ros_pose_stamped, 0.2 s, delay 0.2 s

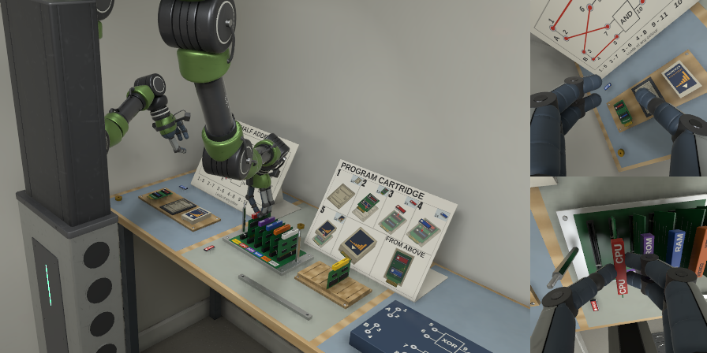R 532 21 915, 0 -10 -99, -2 -99 10, 5, tips 0 -9 143, 12 13 146, -12 13 146. L 465 328 1073, 65 13 -75, -50 -67 -56, 37, tips 0 28 146, 12 -26 147, -12 -26 147. Base. Camera -629 -1091 1754, 66 63 -41, 70 -71 5
right_pose: {position: {x: 0.5321, y: 0.0211, z: 0.9145}, orientation: {x: 0.999, y: -0.012, z: 0.000, w: 0.050}}
right_gripper: {position: 0.0051}
right_thumb: {thumb_x: 0.0000, thumb_y: -0.0095, thumb_z: 0.1435}
right_index: {index_x: 0.0115, index_y: 0.0126, index_z: 0.1460}
right_middle: {middle_x: -0.0115, middle_y: 0.0128, middle_z: 0.1458}
left_pose: {position: {x: 0.4649, y: 0.3277, z: 1.0732}, orientation: {x: -0.864, y: 0.356, z: -0.296, w: 0.199}}
left_gripper: {position: 0.0367}
left_thumb: {thumb_x: 0.0000, thumb_y: 0.0276, thumb_z: 0.1456}
left_index: {index_x: 0.0115, index_y: -0.0262, index_z: 0.1466}
left_middle: {middle_x: -0.0115, middle_y: -0.0262, middle_z: 0.1466}
base: {forward: 0.0000, left: 0.0000, turn_left: 0.000}

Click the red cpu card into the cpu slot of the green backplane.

right_pose: {position: {x: 0.5298, y: 0.0207, z: 0.8916}, orientation: {x: 0.999, y: -0.012, z: 0.003, w: 0.048}}
right_gripper: {position: 0.0000}
right_thumb: {thumb_x: 0.0000, thumb_y: 0.0185, thumb_z: 0.1265}
right_index: {index_x: 0.0115, index_y: -0.0164, index_z: 0.1301}
right_middle: {middle_x: -0.0115, middle_y: -0.0162, middle_z: 0.1298}
left_pose: {position: {x: 0.4647, y: 0.3278, z: 1.0733}, orientation: {x: -0.863, y: 0.356, z: -0.296, w: 0.200}}
left_gripper: {position: 0.0366}
left_thumb: {thumb_x: 0.0000, thumb_y: 0.0280, thumb_z: 0.1451}
left_index: {index_x: 0.0115, index_y: -0.0262, index_z: 0.1462}
left_middle: {middle_x: -0.0115, middle_y: -0.0262, middle_z: 0.1462}
base: {forward: 0.0001, left: 0.0001, turn_left: 0.000}
